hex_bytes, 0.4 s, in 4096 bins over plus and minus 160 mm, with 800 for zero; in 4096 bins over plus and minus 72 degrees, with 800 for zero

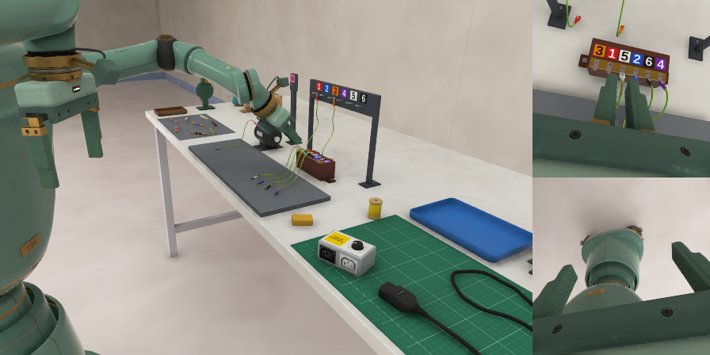R -278 200 536, 0 100 0, -10 0 -99, 110. L 78 319 1048, 60 73 32, 46 1 -89, 11. Base. Camera 416, 0 38 92, 100 0 0

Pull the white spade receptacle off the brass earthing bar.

8008008008008008000007C58268417FD7E07FEE59800800800
